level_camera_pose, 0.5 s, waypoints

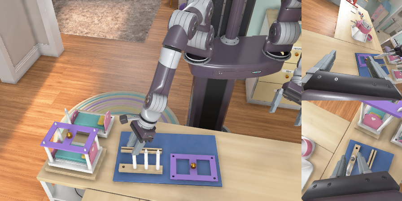R -66 847 632, -38 91 -19, -45 0 90, 34. L 496 739 695, -46 53 -71, -88 -32 33, 94. Base. Camera 1007, 0 69 73, 100 0 0
R484712408462591481455500590034 L624685424454553429412468533094 B500500500

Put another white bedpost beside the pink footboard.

R483719408462591481455500589034
